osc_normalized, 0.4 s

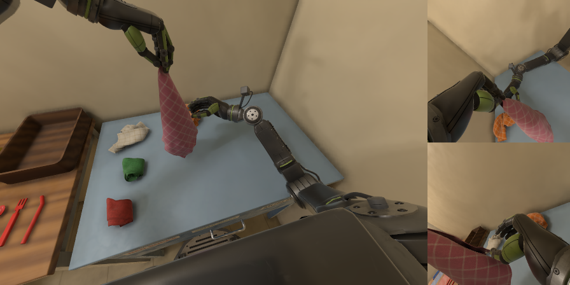R 537 -58 1006, -5 99 -13, 100 5 -1, 35, tips 14 22 124, 21 72 126, 4 72 125, -12 73 122, -28 75 109. L 477 3 1203, 3 -21 -98, -18 96 -21, 0, tips 10 -46 123, 21 -47 125, 4 -53 127, -12 -47 122, -28 -48 109. Base. Head -15 52. Camera 96 -20 1373, 59 -16 -79, -26 -97 0

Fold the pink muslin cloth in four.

[-0.008, 0.040, 0.008, 0.000, 0.002, -0.014, 0.27, 0.000, 0.000, 0.000, 0.000, 0.000, 0.000, 0.000, 0.000, 0.000, 0.000, 0.000, 0.000, 0.000, 0.000, 0.000, 0.000, 0.000, 0.000, 0.000, 0.000, 0.000, 0.99, 0.000, 0.000, 0.000, 0.000, 0.000, 0.000, 0.000, 0.000, 0.000, 0.000, 0.000, 0.000, 0.000, 0.000, 0.000, 0.000, 0.000, 0.000, 0.000, 0.000]
